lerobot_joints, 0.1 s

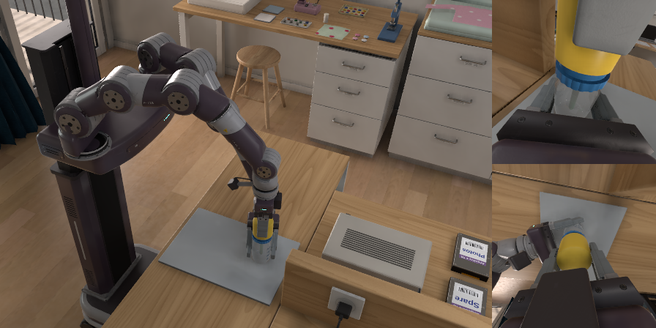R joints -11 55 16 67 1 42 -9, 552 -90 153, 0 1 -100, 33 -94 -1, 57. L joints -12 89 42 16 -70 -60 -148, 558 -106 50, 33 -91 -26, -94 -34 0, 60. Torso joints 821. Base. Camera 889 -1004 1173, -31 71 -64, 91 41 2
{"right_j1.pos": -11.2, "right_j2.pos": 55.2, "right_j3.pos": 15.6, "right_j4.pos": 66.8, "right_j5.pos": 0.6, "right_j6.pos": 42.4, "right_j7.pos": -8.6, "right_grip.pos": 61, "left_j1.pos": -12.3, "left_j2.pos": 88.6, "left_j3.pos": 42.3, "left_j4.pos": 16.1, "left_j5.pos": -70.4, "left_j6.pos": -60.2, "left_j7.pos": -148.0, "left_grip.pos": 64, "t1.pos": 820.7, "forward.pos": 0.0, "left.pos": 0.0, "turn_left.pos": 0.0}

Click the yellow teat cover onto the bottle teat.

{"right_j1.pos": -11.2, "right_j2.pos": 56.3, "right_j3.pos": 15.7, "right_j4.pos": 66.2, "right_j5.pos": 0.6, "right_j6.pos": 41.5, "right_j7.pos": -8.7, "right_grip.pos": 47, "left_j1.pos": -12.3, "left_j2.pos": 88.8, "left_j3.pos": 42.0, "left_j4.pos": 16.1, "left_j5.pos": -70.5, "left_j6.pos": -60.1, "left_j7.pos": -147.8, "left_grip.pos": 54, "t1.pos": 820.4, "forward.pos": 0.1, "left.pos": 0.2, "turn_left.pos": 0.0}
